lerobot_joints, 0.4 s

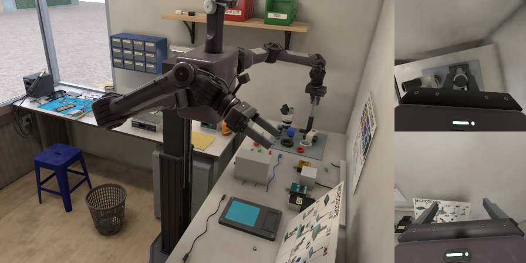R joints 102 128 -63 140 -57 2 -79, 399 -439 528, 90 -6 -42, 2 -98 20, 110. L joints 94 73 -110 46 -65 -3 -41, 445 750 214, 10 34 -94, 96 -28 0, 25. Torso joints 830. Base. Camera 511 -1162 904, -36 81 -46, 91 42 3
{"right_j1.pos": 102.1, "right_j2.pos": 128.5, "right_j3.pos": -63.0, "right_j4.pos": 140.3, "right_j5.pos": -57.0, "right_j6.pos": 2.3, "right_j7.pos": -79.4, "right_grip.pos": 100, "left_j1.pos": 93.9, "left_j2.pos": 72.9, "left_j3.pos": -109.9, "left_j4.pos": 45.7, "left_j5.pos": -65.4, "left_j6.pos": -3.2, "left_j7.pos": -41.5, "left_grip.pos": 22, "t1.pos": 830.2, "forward.pos": 0.0, "left.pos": 0.0, "turn_left.pos": 0.0}

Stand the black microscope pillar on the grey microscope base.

{"right_j1.pos": 102.2, "right_j2.pos": 128.8, "right_j3.pos": -63.3, "right_j4.pos": 140.1, "right_j5.pos": -56.8, "right_j6.pos": 2.6, "right_j7.pos": -79.9, "right_grip.pos": 100, "left_j1.pos": 102.2, "left_j2.pos": 72.5, "left_j3.pos": -107.7, "left_j4.pos": 47.3, "left_j5.pos": -72.0, "left_j6.pos": -8.3, "left_j7.pos": -46.4, "left_grip.pos": 0, "t1.pos": 830.4, "forward.pos": 0.2, "left.pos": 0.1, "turn_left.pos": 0.0}
